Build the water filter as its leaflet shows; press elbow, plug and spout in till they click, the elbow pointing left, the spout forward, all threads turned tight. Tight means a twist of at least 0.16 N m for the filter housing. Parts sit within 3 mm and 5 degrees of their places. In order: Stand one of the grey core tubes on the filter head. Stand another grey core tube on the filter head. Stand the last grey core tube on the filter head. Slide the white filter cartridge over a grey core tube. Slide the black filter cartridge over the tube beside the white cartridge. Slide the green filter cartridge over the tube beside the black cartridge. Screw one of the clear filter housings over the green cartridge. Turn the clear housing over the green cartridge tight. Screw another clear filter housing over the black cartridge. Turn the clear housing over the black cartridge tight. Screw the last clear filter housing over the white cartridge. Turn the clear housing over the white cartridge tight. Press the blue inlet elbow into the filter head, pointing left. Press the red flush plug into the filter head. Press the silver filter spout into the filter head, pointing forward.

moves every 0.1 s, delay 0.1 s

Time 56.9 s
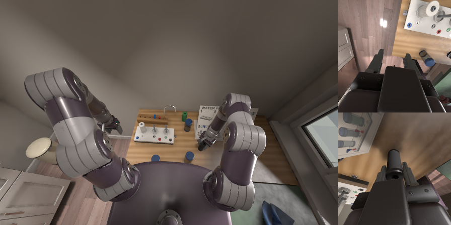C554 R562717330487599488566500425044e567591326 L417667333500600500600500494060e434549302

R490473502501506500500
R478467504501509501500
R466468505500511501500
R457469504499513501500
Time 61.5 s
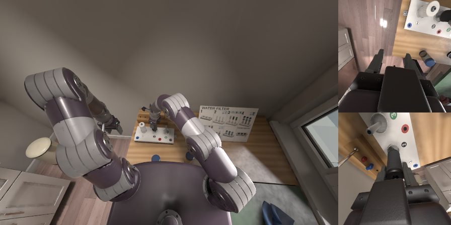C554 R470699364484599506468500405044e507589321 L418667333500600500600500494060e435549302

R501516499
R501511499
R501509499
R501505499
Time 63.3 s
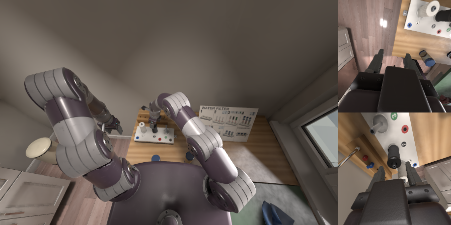C554 R472691364487599504472500404060e508584321 L418667333500600500600500494060e435549302

R533483509497486487500
R537486509498486487508
R539489507498486486500
R541491507499485487500
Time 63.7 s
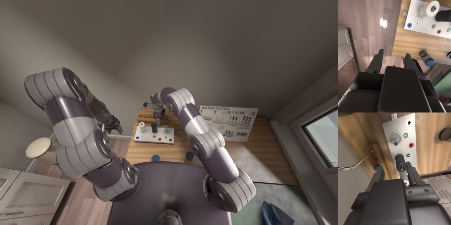C554 R486684368503600500492500400068e512582322 L418667333500600500600500494060e435549302

R542492507500484489500
R545492506501483492500
R548493506501482495500
R550494509500481498500
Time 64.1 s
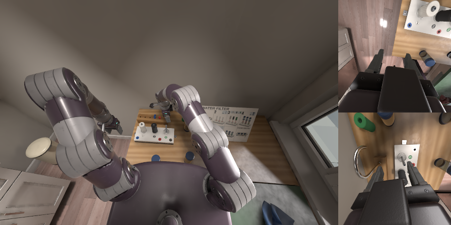C554 R501681371516599502512500401068e516579323 L418667333500600500600500494060e435549302

R550496512500481499500
R546498517500481499500
R542500524500481499500
R536502531500481499500
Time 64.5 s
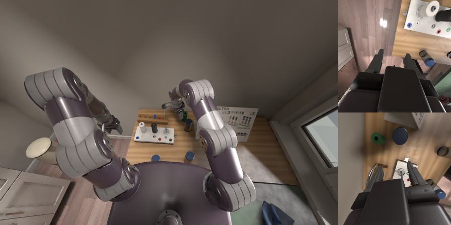C554 R522680379515599507543500410068e530575327 L418667333500600500600500494060e434549302

R529504537500481499500
R522508537500482500500
R517513534501484500500
R511521526501484500500
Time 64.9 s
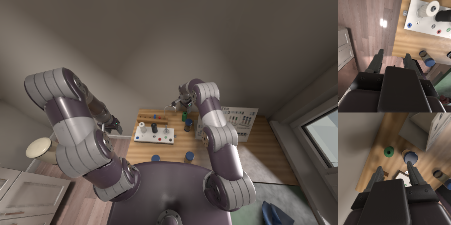C554 R533683394513599510565499424068e537587333 L417667333500600500600500494060e434549302

R505530515501484500500
R501534505501486500500
R500530501502488500500
R500523499501492500500
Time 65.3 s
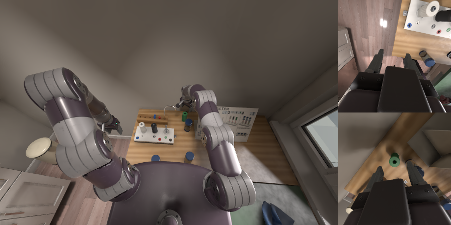C554 R535693399511599513579499438068e538597335 L417667333500600500600500494060e434549302

R500515499501496500500
R500509499
R500505499
hold
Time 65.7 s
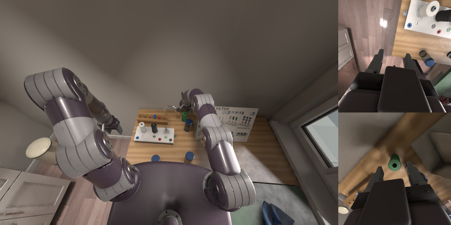C554 R535701400510598514583500445068e538602336 L417667333500600500600500494060e434549302

hold
hold
R500511499
R499522498
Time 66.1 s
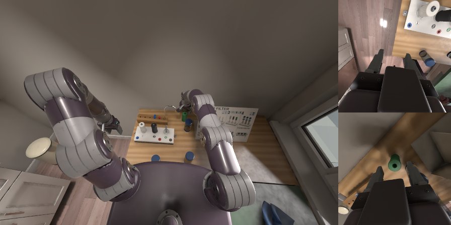C554 R535702400510598515583500445068e538605336 L417667333500600500600500494060e434549302

R499529498
R499529499
R500525498
R501518498
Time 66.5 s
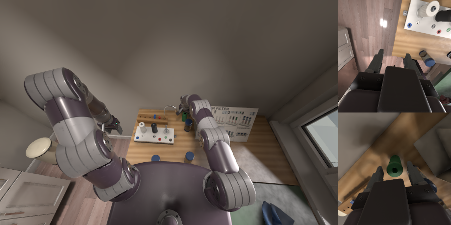C554 R534713399510599514583500445068e537614336 L417667333500600500600500494060e434549302

R501508499
R501502499
hold
R500499499500500500460
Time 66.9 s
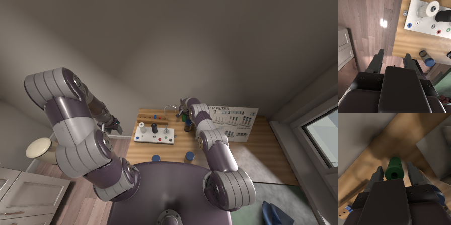C554 R534718399510598514583500445068e537619336 L417667333500600500600500494060e434549302

R500499499500500500460
R501500499500500500460
R501500498500500500490
R501500498500500500490
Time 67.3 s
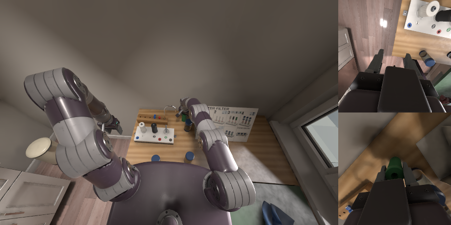C554 R534718400510598514583500445044e537620336 L417667333500600500600500494060e434549302

R501500498500500500490
hold
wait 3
R501483498
R501465499
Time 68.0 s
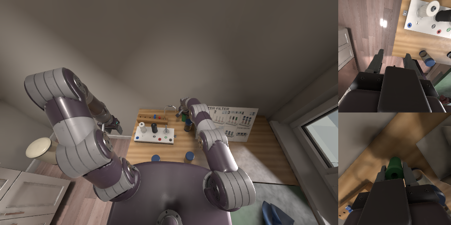C554 R535718399510598514583500445044e537619336 L417667333500600500600500494060e434549302

R500449500
R500445498
R501440499
R501441499
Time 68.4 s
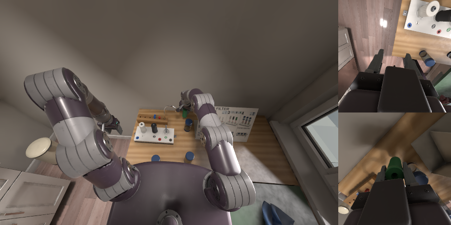C554 R534694399510598515583500445044e537596335 L417667333500600500600500494060e434549302

R501442499
R500444498
R495450491
R490456482
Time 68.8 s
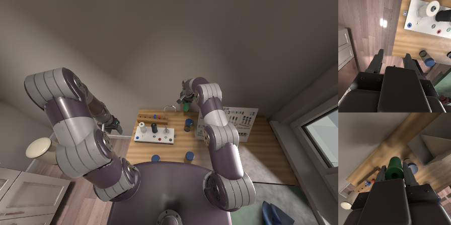C554 R533672398510598515583500445044e537580330 L417667333500600500600500494060e434549302

R489466472500496500500
R490475465500491500500
R492482460499486500500
R495485459499483500500
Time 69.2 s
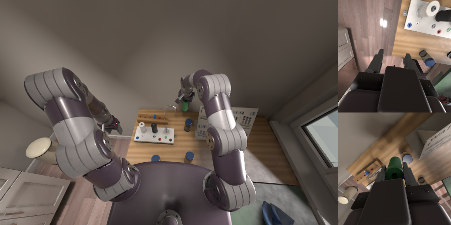C554 R529661385508598516589500455044e536563320 L418667333500600500600500494060e434549302

R497488458499481500500
R498490457499480500500
R497491457499480500500
R494491458499481500500
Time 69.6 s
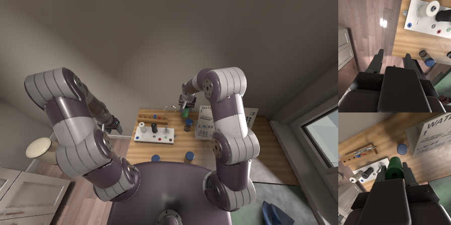C554 R528658370504598518598500479044e537554312 L417667333500600500600500494060e434549302

R485493463499481500500
R476494471499481500500e491487486 Le500500499
R467497484500480500500
R461499496500480500500
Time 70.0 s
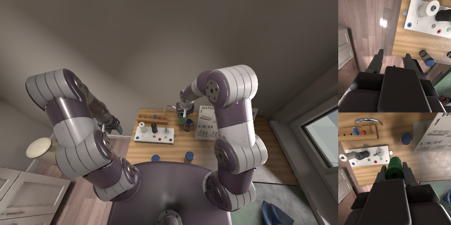C554 R520656356499598517600500506044e535547303 L417668334500600500600500494060e434550302

R458501506500480501500
R459502512500480501500
R462506514500480501500
R467512514501481501500
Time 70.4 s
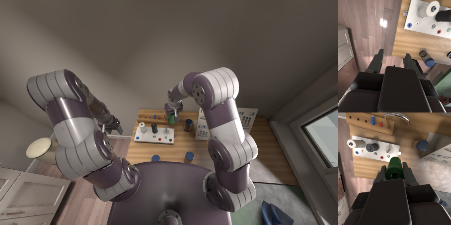C554 R503658359495599516594500535044e528550305 L418668334500600500600500494060e434550302

R477522510501481501500
R487530505501481501500
R495529502501484501500
R499523500501488500500
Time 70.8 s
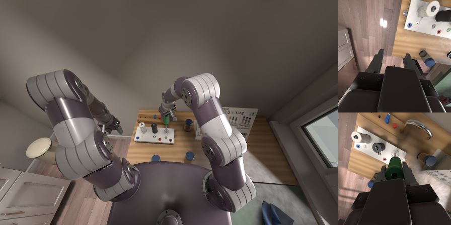C554 R494668363490599514581500558044e522559312 L418668333500600500600500494060e435550302

R500516499500493500500
R500510499500497500500
R501505499
R501503499
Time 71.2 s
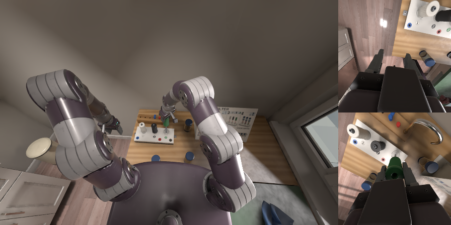C554 R494675363489599513576500565044e521565316 L418668333500600500600500494060e434550302

hold
hold
hold
R500505499
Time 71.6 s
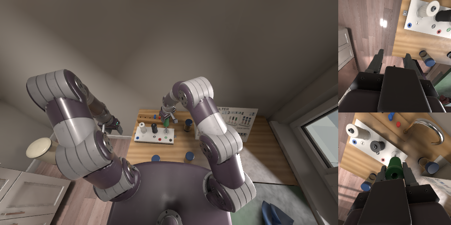C554 R494676363489599513576500565044e520565316 L418668333500600500600500494060e434550302

R500512500
R500514500
R500513499
R501517499
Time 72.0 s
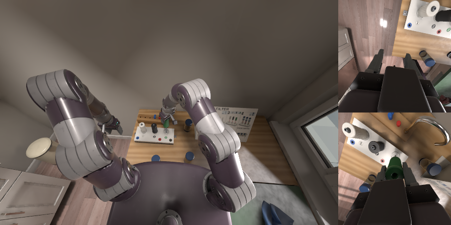C554 R493682363489599512576500565044e519569318 L418668333500600500600500494060e434550302

R501522499
R501529499
R501535499
R501537499
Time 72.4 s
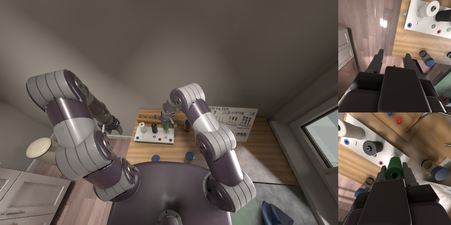C554 R493692363489599512576500565044e518576321 L418668333500600500600500494060e434550302

R501534499
R501527498
R501518498
R501512498
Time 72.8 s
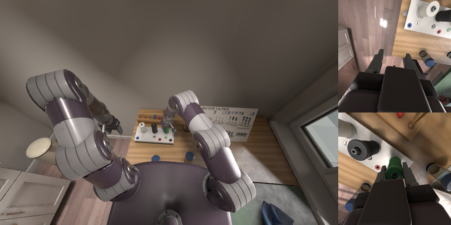C554 R494707363489599512576500565044e516589325 L418668333500600500600500494060e435550302

R501510499
hold
R501502499
hold
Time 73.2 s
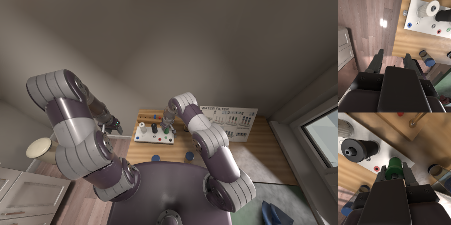C554 R493709364489598513576500565044e515591326 L418668334500600500600500494060e434550302

hold
R501499499500500500500
hold
hold
R501499499
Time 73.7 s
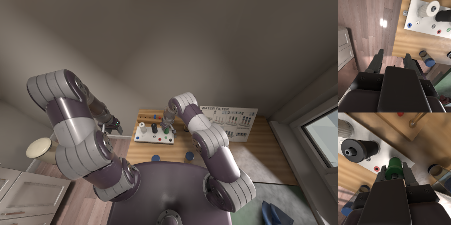C554 R493709363489599513576500565044e516591326 L418668334500600500600500494060e434550302

hold
hold
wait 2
R501499499500500500516
hold
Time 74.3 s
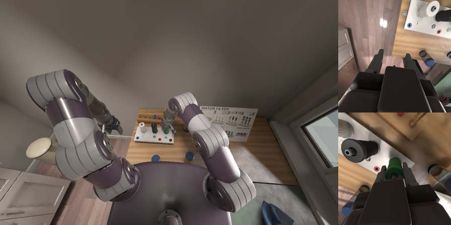C554 R493709363489599513576500565046e516591326 L418668333500600500600500494060e434550302

hold
hold
R501496499
R501485499
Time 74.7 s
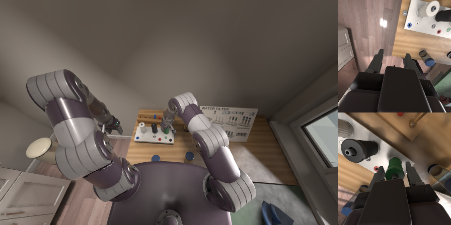C554 R494709363489599513576500565060e515591326 L418668333500600500600500494060e434550302

R501474498
R501467498500499500500
R500466496500495500500
R498470488499484499500
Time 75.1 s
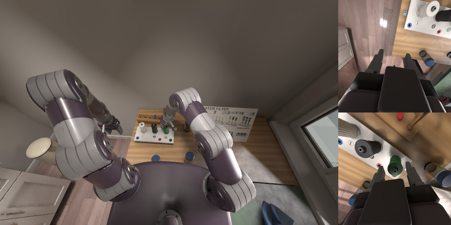C554 R493698363488598513575500567060e517583323 L418668333500600500600500494060e434550302

R495475480498473498500
R493482473498467497500
R493488468499466497520
R493492466499466498500
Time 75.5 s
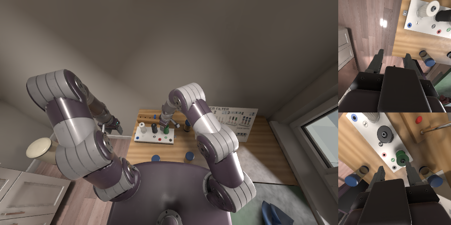C554 R491688353488599506538499593068e516572317 L418668333500600500600500494060e434550302

R492493465499467498500
R492495464499466497500
R493497465499466497500
R493498466500467497500
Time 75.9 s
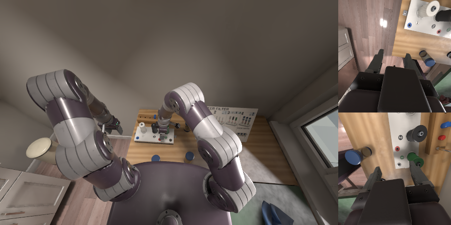C554 R487686340490599500495499600080e514568312 L418668333500600500600500494060e434550302

R493499466500467498500
R493500466500467498500
R492500466501467498500
R492502466501467498500
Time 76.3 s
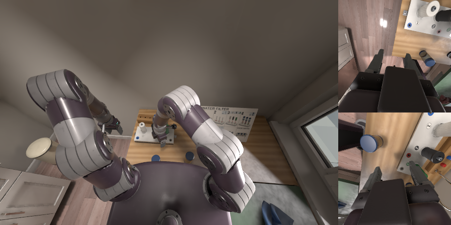C554 R484686324495600497443500582080e507566304 L418668334500600500600500494060e435550302

R492503467502466498500
R493506467502467498500
R493507468502467499500
R494511469501467499500
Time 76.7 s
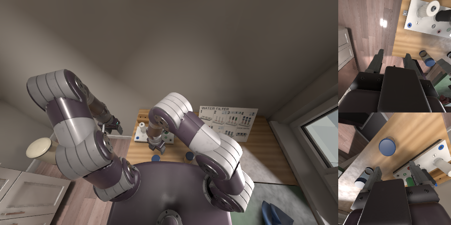C554 R481688313499600498414500550080e503566298 L418668334500600500600500494060e435550302

R494513473502469500500
R496514482502475500500
R498514490501483500500
R500512495500492500500
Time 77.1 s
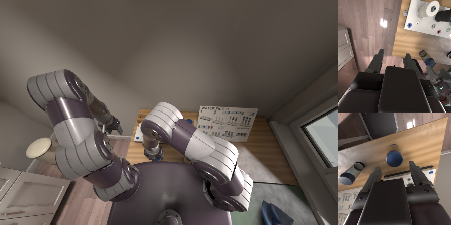C554 R478694304500600500401500511080e497569292 L418668334500600500600500494060e435550302

R500509498
R501506499
R501503499
R501501499
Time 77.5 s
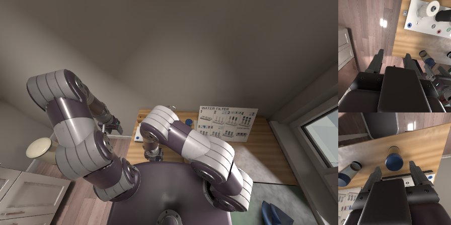C554 R478698303500600500400500507080e494573292 L418668334500600500600500494060e435550302

hold
hold
R501501500
R502510500
